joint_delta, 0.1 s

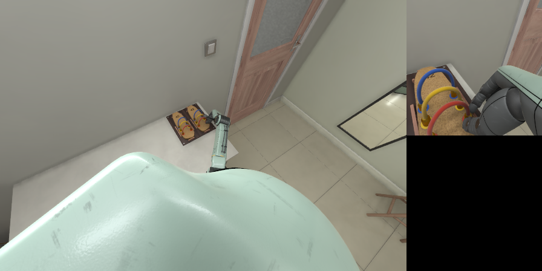R joints -33 18 74 20 -52 13, 560 438 873, -21 42 -88, 92 40 -3, 3, tips 21 40 149, 24 71 151, 8 54 75, -14 52 67. Torso joints 757. Base. Head 43 60. Camera 79 45 1721, 37 34 -87, 68 -74 0

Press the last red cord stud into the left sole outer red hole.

R521487553502459491501t500499499i499501500m500500501r500500501
